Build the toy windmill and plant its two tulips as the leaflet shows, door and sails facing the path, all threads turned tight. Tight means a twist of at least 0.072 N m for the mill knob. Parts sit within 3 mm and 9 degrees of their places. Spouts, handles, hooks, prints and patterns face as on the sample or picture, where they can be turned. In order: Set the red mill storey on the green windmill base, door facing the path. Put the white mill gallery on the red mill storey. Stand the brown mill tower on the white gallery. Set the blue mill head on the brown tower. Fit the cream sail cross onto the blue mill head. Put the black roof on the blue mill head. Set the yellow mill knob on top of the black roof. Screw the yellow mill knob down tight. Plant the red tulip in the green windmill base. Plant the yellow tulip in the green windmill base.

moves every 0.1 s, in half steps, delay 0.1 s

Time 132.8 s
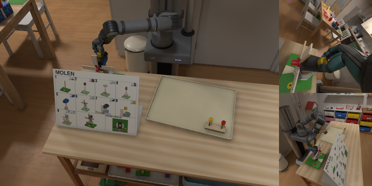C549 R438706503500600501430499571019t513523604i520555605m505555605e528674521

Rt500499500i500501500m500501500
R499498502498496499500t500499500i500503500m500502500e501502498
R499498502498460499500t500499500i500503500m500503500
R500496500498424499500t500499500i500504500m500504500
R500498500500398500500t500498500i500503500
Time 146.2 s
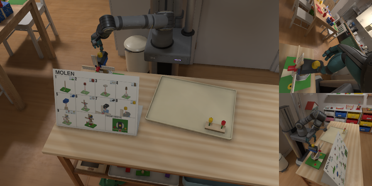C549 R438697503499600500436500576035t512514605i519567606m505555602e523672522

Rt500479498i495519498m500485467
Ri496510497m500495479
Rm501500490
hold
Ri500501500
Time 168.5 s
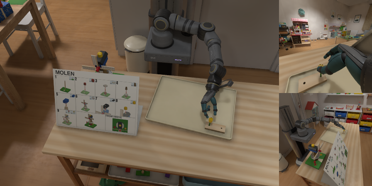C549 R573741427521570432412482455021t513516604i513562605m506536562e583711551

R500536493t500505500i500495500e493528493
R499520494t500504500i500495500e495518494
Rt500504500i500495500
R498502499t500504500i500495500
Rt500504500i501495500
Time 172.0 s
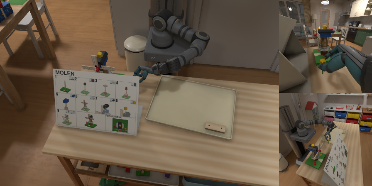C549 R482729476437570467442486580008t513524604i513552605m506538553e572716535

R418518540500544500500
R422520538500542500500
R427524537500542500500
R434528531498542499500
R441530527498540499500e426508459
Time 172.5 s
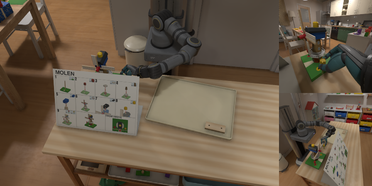C549 R462734487429570493476486596008t513524604i513552605m506538553e555716521

R451530521498532499500e436514472
R461532517500524500500t502511497e450514481
R473526510500514500500
R485516507
hold
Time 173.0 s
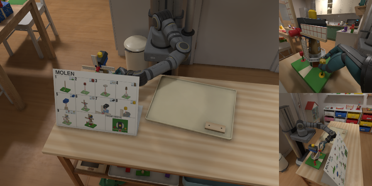C549 R453740492429570507496486599008t514524604i513552605m506538553e545718517

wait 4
R500500500
hold
hold
R500500500
hold
hold
R499502502
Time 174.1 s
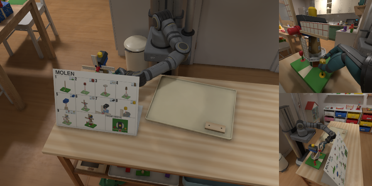C549 R452741492429570507497486599008t514524604i513552605m506538553e545718517

R498506503
R499510504
R499508504
R499506502
R499504502
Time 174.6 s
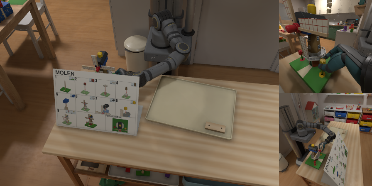C549 R452743493429570507497486599008t514524604i513552605m506538553e545719517

R499504502
R499504502
R500504500
R498504499
R498504499
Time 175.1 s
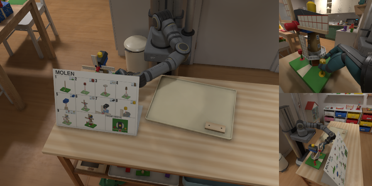C549 R452744493429570507497486599008t514524604i513552605m506538553e545720517

R497504500
R499506502
hold
R500502500
hold
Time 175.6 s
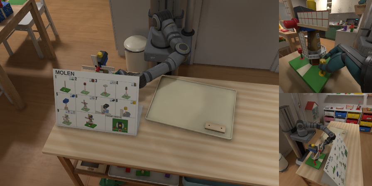C549 R452745493429570507497486599008t514524604i513552605m506538553e545720518

hold
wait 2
R498502499
R498504499503500500500
R497506498506500499500
R498504496506500499500t501508498i501493498
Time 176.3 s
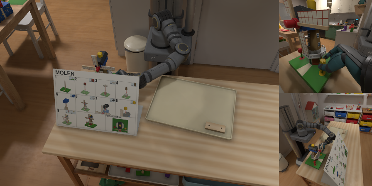C549 R452745493429570508497486599008t514524604i513552605m506538553e545720517

Rt500503499i500498499
Rt500499500i500501500
Ri500501500
Rt500498500i500501500
Rt500498500i500502500
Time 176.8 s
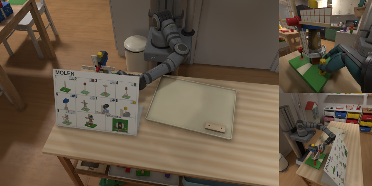C549 R452746492429570509497484599010t514523604i513554605m506538553e544720517

Rt500494500i500506500m500500501
Ri500507500m500499505
Ri500506500
Rt499498500m500500505
Rm499500505
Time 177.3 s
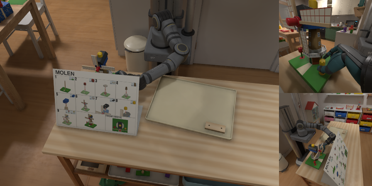C549 R452746492429570509497484599019t514517604i513561605m506537557e544720517

hold
Rm500500503
hold
R499500502
hold
R500498500
R508484499
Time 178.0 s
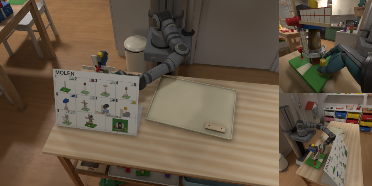C549 R452746492429570509497484599020t513516604i513562605m505537562e544720517

R518468498
R532458500
R542452503502498501500
R557440499502492501500
R567426492500488500500e554480524
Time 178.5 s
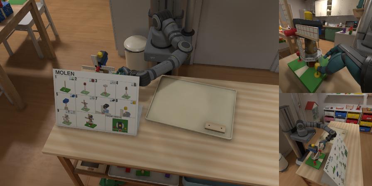C549 R459738492429570509496483599020t513516604i513562605m505537562e548718518

R569412478500490500500
R566410463
R557416455501506498500
R550428454501514498500
R539442466500512500500
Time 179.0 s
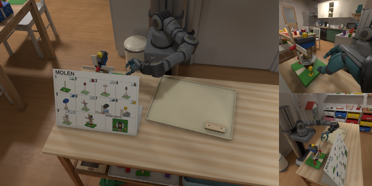C549 R474719485429570506492483598020t513516604i513562605m505537562e555710521

R531456478
R517474490
R507490497500502500500
R500498500
hold
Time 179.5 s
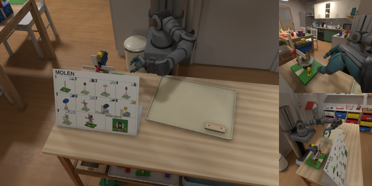C549 R479711481429570510497483599020t513516604i513562605m505537562e550704518

hold
hold
hold
hold
hold
